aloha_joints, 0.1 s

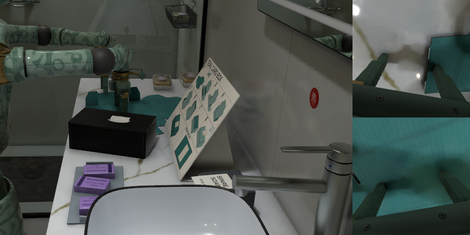R joints 107 12 -103 76 123 -94 95, 578 -43 15, 1 0 -100, -7 -100 0, 95. L joints 93 36 -80 83 119 -109 69, 591 201 16, -3 -8 -100, -19 -98 9, 80. Torso joints 196. Base. Camera -17 -1657 658, 43 82 -37, 89 -45 5
[1.617, 0.635, -1.390, 1.446, 2.083, -1.900, 1.210, 0.72, 1.866, 0.217, -1.789, 1.327, 2.140, -1.642, 1.661, 0.86, 0.196, 0.000, 0.000, 0.000]

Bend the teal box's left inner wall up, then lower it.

[1.613, 0.619, -1.392, 1.430, 2.075, -1.894, 1.206, 0.73, 1.846, 0.203, -1.800, 1.304, 2.125, -1.636, 1.652, 0.87, 0.195, 0.000, 0.000, 0.000]
